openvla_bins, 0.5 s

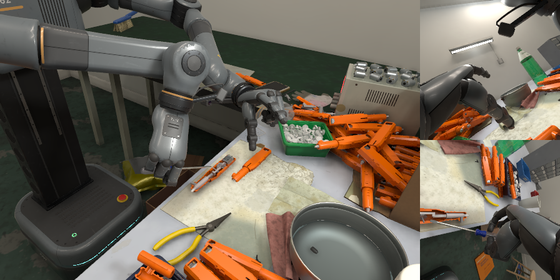R -98 64 577, -40 63 67, 6 75 -66, 1, tips 16 33 107, 25 56 108, 6 45 63, -14 43 57. L 132 -15 611, 30 89 -34, -33 43 84, 73, tips 33 14 121, 30 -110 121, 6 -40 65, -13 -38 59. Camera 1192, 2 -82 -57

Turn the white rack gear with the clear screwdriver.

127 130 132 150 131 143 0 128 128 128 128 128 128 128 128 128 128 128 128 126 131 127 128 130 134 195 128 128 128 128 128 128 128 128 128 128 128 128
